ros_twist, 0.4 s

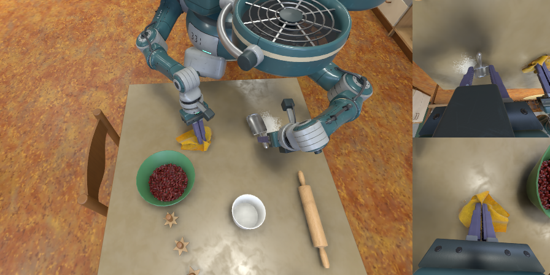R 317 160 600, 9 29 -95, 97 -26 1, 3. L 192 330 647, -27 -41 -87, 83 -56 0, 36. Camera 580 422 1249, -37 -34 -86, -67 74 0

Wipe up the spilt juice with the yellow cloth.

right_twist: {linear: {x: -0.038, y: 0.006, z: 0.000}, angular: {x: 0.00, y: 0.00, z: 0.00}}
right_gripper: {position: 0.000}
left_twist: {linear: {x: 0.000, y: 0.000, z: 0.000}, angular: {x: 0.00, y: 0.00, z: 0.00}}
left_gripper: {position: 0.036}
